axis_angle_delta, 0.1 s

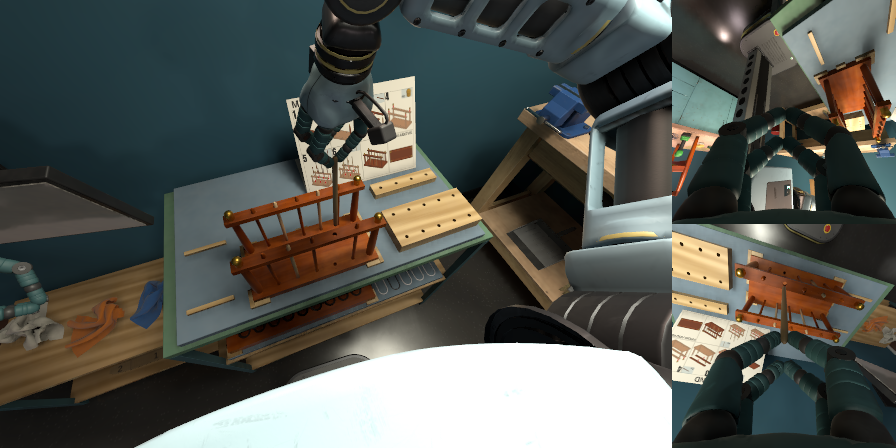R 416 -92 1219, 23 7 -97, -33 94 0, 4, tips 19 -10 131, 19 11 131, -19 6 130, -19 -6 130. L 347 383 1104, -30 -53 -79, 87 -50 0, 0, tips 19 8 130, 19 -5 130, -19 -8 130, -19 6 130. Base. Head -16 57. Camera 121 -18 1473, 53 -15 -84, -28 -96 0

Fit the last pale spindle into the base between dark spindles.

right position: -0.1 0.1 -1.1; rotation: 0.98 -0.03 0.21 0.3; gripper: 0.0; thumb: 0.0 0.7 -0.2; index: 0.0 -1.1 -0.4; middle: 0.0 -0.8 -0.4; ring: 0.0 0.8 -0.4
left position: 0.0 0.0 0.0; thumb: 0.0 -0.2 -0.1; index: 0.0 0.4 -0.1; middle: 0.0 0.3 -0.1; ring: 0.0 -0.3 -0.2
base: 0.0 0.0 0.0
